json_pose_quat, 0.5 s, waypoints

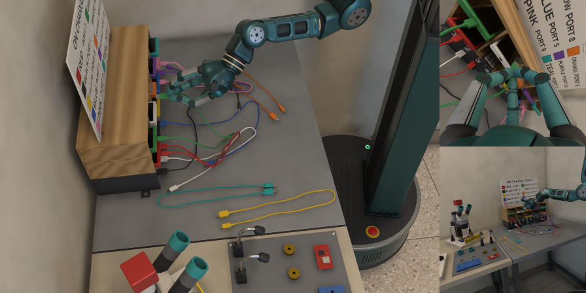R 533 248 192, 91 22 -34, 37 -80 47, 2, tips 0 -8 153, 8 5 153, -9 5 153. Base. Camera 245 1081 1058, 13 -61 -78, -99 -14 -6
{"arm": {"position": [0.533, 0.248, 0.192], "rotation": [0.083, 0.761, 0.302, 0.568], "gripper": 0.002, "thumb": [0.000, -0.008, 0.153], "index": [0.008, 0.005, 0.153], "middle": [-0.009, 0.005, 0.153]}, "base": [0.000, 0.000, 0.000]}

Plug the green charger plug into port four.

{"arm": {"position": [0.534, 0.249, 0.125], "rotation": [0.073, 0.760, 0.297, 0.573], "gripper": 0.000, "thumb": [0.000, -0.001, 0.149], "index": [0.007, 0.004, 0.152], "middle": [0.000, -0.001, 0.147]}}
